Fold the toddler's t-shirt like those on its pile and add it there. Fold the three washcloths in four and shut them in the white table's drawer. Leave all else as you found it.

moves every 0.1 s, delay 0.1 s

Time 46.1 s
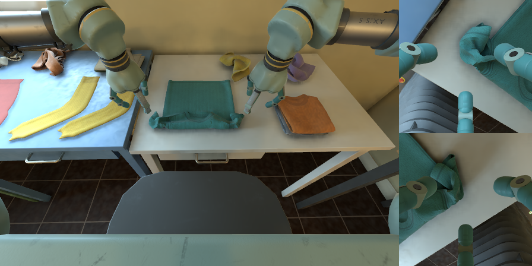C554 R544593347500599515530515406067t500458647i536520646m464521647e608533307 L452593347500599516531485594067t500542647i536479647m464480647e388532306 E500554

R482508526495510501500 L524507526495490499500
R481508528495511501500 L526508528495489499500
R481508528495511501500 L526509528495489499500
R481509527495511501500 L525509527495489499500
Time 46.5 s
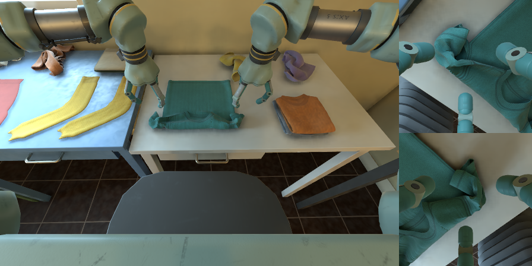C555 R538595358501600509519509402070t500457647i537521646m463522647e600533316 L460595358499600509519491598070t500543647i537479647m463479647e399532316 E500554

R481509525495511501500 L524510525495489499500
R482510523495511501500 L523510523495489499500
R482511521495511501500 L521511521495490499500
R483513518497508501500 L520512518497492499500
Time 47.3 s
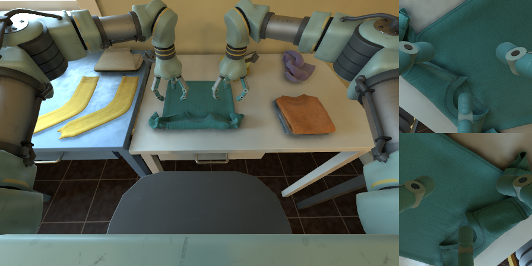C555 R526605373500600499499499400070t500457647i537521646m463522647e580540326 L475605373500600499500501600070t500543647i537479647m463479647e421539326 E500554

R488520509 L512520509
R492518505 L508518505
R495516501 L504516501
R498514498 L502514498
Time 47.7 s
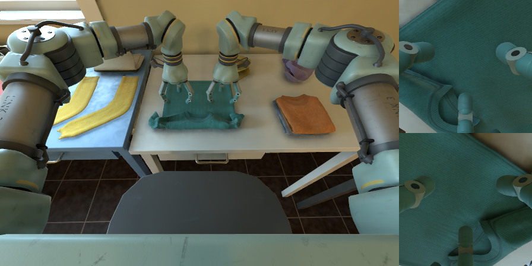C555 R522612376500600499500499400070t500457647i537521646m463522647e574545328 L479612376500600499500501600070t500543647i537479647m463479647e427544328 E500554

R500512497 L501512497
R500510496 L500510496
R500509496 L500509496
R500506497 L499507497
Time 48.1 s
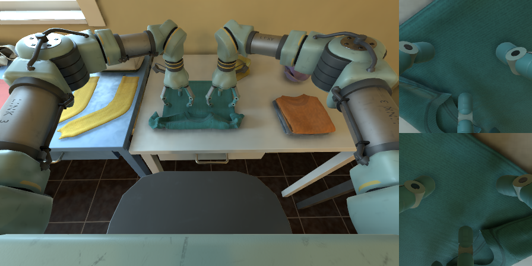C555 R522616375500600500500500400070t500457647i537521646m463522647e574548328 L479616375500600500500500600070t500543647i537479647m463479647e427547329 E500554

R500504497 L500504497
R500502498 L500502498
L500500498
hold
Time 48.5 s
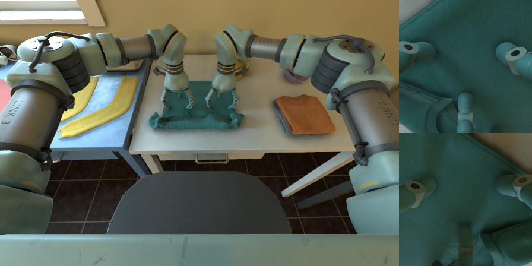C555 R522618375500600500500500400070t500457647i537521646m463522647e574549328 L479618375500600500500500600070t500543647i537479647m463479647e427549329 E500554

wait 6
R500498496 L500498497
R500498494 L500499495
R500498491 L500498491
R500499488 L500499488
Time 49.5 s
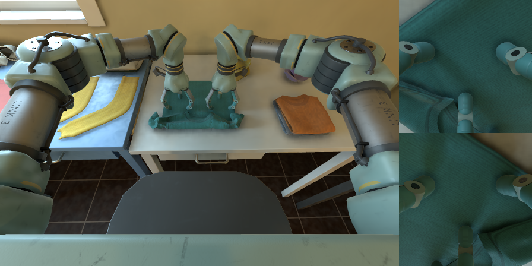C555 R522618374499600500500500400070t500457647i537521646m463522647e575549328 L479618374500600500500500600070t500543647i537479647m463479647e426549329 E500554

R500499485 L500498485
R500499483 L499499483
R500499483 L500498482
R500498482 L500499482
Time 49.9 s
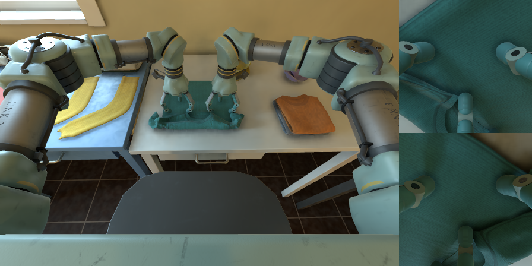C555 R522618369500600500500500400070t500457647i537521646m463522647e578549327 L479618369500600500500500600070t500543647i537479647m463479647e423549328 E500554

R500498482 L500498483
R500498482 L500499483
R500499482 L500498482
R500499482 L500499482
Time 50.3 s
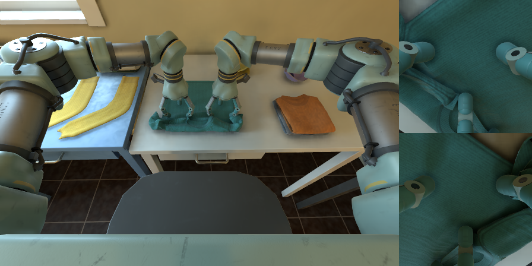C555 R522618364499600500500500400070t500457647i537521646m463522647e581549326 L479618364500600500500500600070t500543647i537479647m463479647e420548327 E500554

R500499482 L500499482
R500499482 L500499482
R500499482 L500499482
R500499482 L499499482
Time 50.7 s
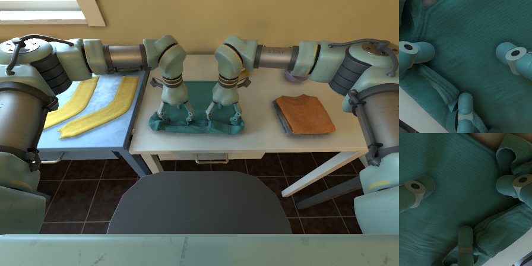C555 R522618358500600500500500400070t500457647i537521646m463522647e584549326 L479618358500600500500500600070t500543647i537479647m463479647e418548326 E500554

R500499484 L500499484
R500499485 L500499485
R500498488 L500499488
R500498491 L500499491
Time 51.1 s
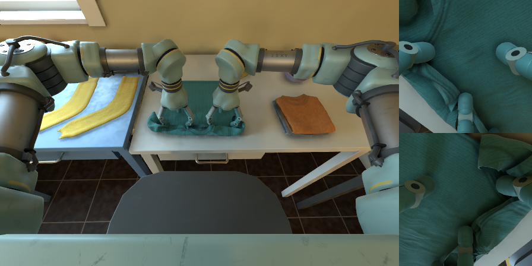C555 R522618353499600500500500400070t500457647i537521646m463521647e586550325 L479618353500600500500500600070t500543647i537479647m463479647e415549326 E500554

hold
R500499497 L500498497
hold
hold
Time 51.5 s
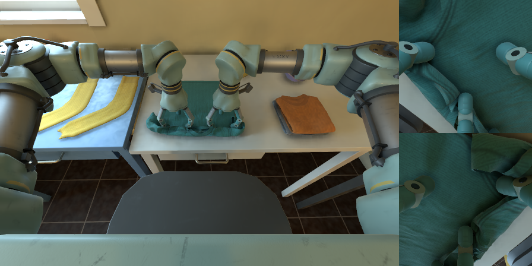C555 R522618351499600500500500400070t500457647i537521646m463521647e586550325 L479618351500600500500500600070t500543647i537479647m463479647e415549326 E500554

hold
hold
L500499499
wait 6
R500499497 L500499497
R500499495 L500499495
R500499492 L500499491
R500498489 L499498489
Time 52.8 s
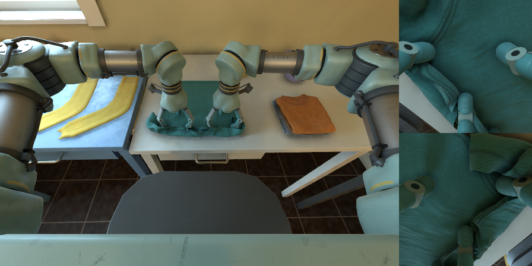C555 R522618351499600500500500400070t500457647i537521646m463521647e587550324 L479618351500600500500500600070t500543647i537479647m463479647e414549325 E500554

R500498486 L499498486
R500498484 L499498485
R500499484 L500499484
R501499483 L500499483
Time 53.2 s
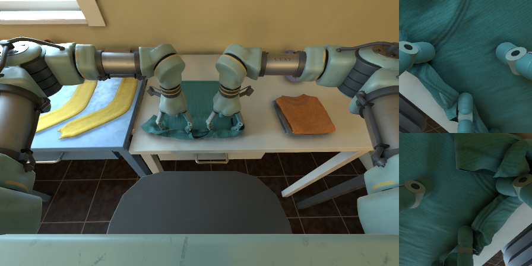C555 R522618347499600500500500400070t500457647i537521646m463521647e588550324 L479618347500600500500500600070t500543647i537479647m463479647e413549325 E500554

R501499483 L500499483
R500499483 L500499483
R500499483 L500499483
R500499483 L499499483
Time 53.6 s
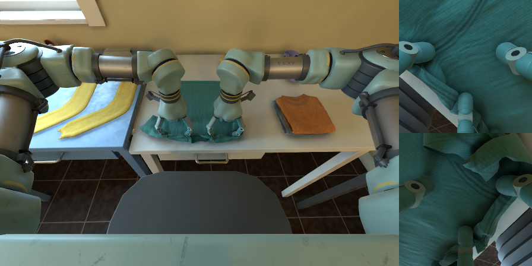C555 R522618341499600500500500400070t500457647i537521646m463521647e589550323 L479618341500600500500500600070t500543647i537479647m463479647e412549324 E500554

R500498484 L499498483
R500498483 L500498483
R500499483 L500498483
R501499483 L500499483
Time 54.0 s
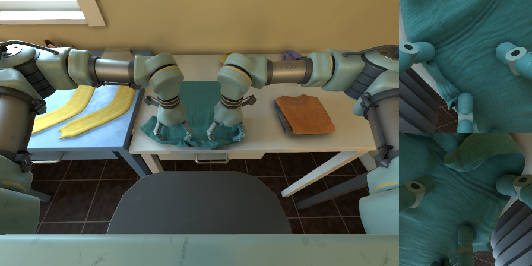C555 R522618336499600500500500400070t500457647i537521646m463521647e590550323 L479618336500600500500500600070t500543647i537479647m463479647e410549324 E500554

R501499483 L500499484
R500498484 L500499484
R500498485 L500499485
R500498486 L499499486
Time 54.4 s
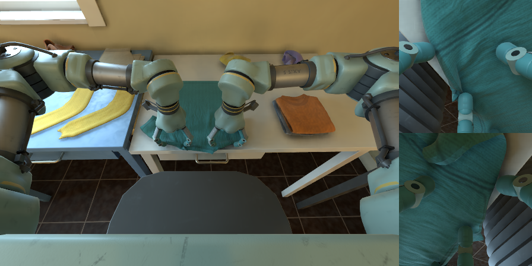C555 R522618330499600500500500400070t500457647i537521646m463521647e591551323 L479618331500600500500500600070t500543647i537479647m463479647e410550324 E500554

R500499489 L499499489
R500499492 L500499491
R500499495
hold
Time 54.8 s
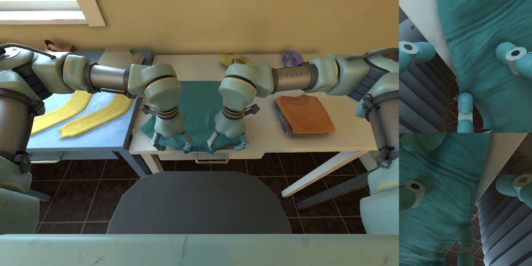C555 R522618327500600500500500400070t500457647i537521646m463521647e592551323 L479618327500600500500500600070t500543647i537479647m463479647e409550324 E500554

hold
hold
R500495499500499500500t500508500i493496500m507496500 L500495499t500491500i493504500m507504500
R500491500t500512500i490494500m510494500 L500491499t500488500i490506500m510506500
R500485500500497500500t500512500i490494500m510494500 L500484500t500488500i489506500m510506500
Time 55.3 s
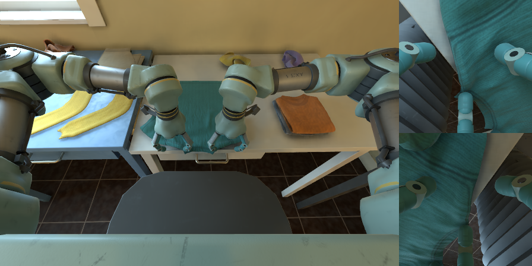C555 R522618326499600500500500400063t500461647i535520647m466520647e592551322 L479618326500600500500500600063t500538647i535480647m466480647e409550324 E500554

R500480501500496500500t500512500i490494500m511494500 L500479500t500487500i489506500m511506500
R500476501500495500500t500502500i498499500m502499500 L501475500t500494500i491505500m509505500
R500474502500494499500t500510497i488493496m512493496 L502475501t500494500i495503500m504503500
R501478505500490499500t500503500i497499500m503498500 L502478502t500498499
